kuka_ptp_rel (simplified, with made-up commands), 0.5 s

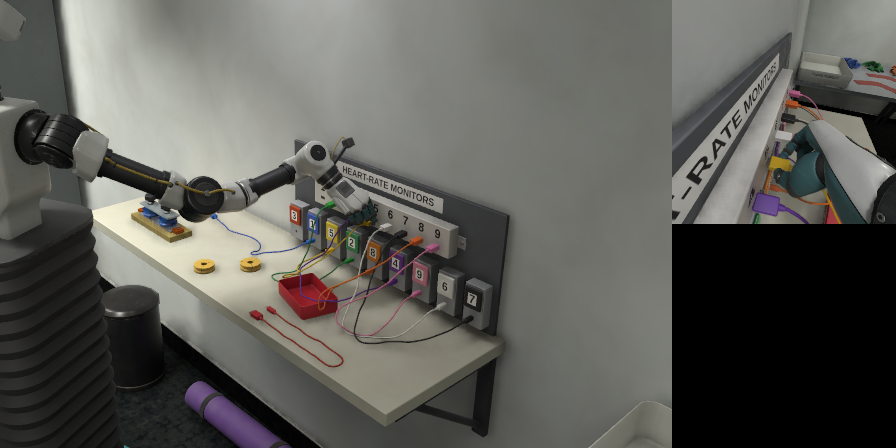R joints 38 46 52 -4 -76 107, 453 -755 1065, 44 -23 -87, -52 -85 -4, 4, tips 14 35 123, 15 62 125, 6 45 62, -11 43 56, -22 42 51. Torso joints 444. Base. Camera -1207 -1323 1829, 85 34 -41, 37 -93 1

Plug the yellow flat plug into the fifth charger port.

PTP_REL {A1 -22.09, A2 6.67, A3 16.37, A4 3.34, A5 11.54, A6 21.82}
GRIP(0.0)
